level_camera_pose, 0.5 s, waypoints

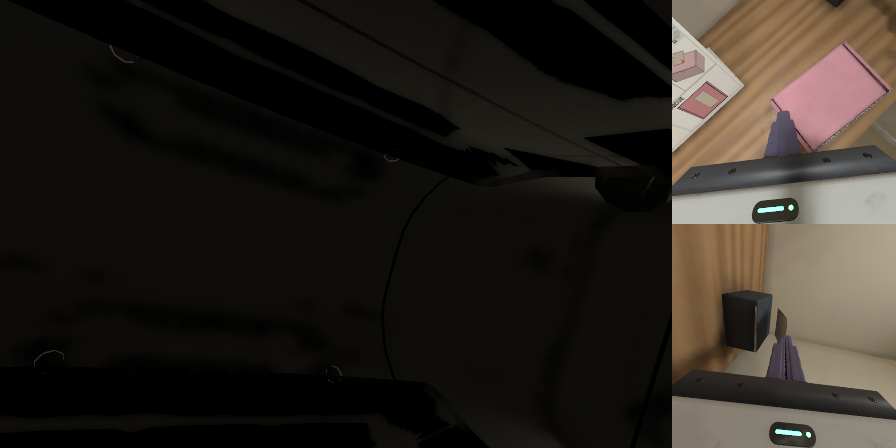R 316 164 575, 45 14 88, 4 -99 13, 0. L -132 159 609, 36 90 24, 55 0 -83, 0. Base. Camera 301, 1 24 97, 100 -4 0
R579541394545514588504401513000 L467540402536590524555500417000 B500500500

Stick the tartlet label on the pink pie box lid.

R541540375550514585505401513000
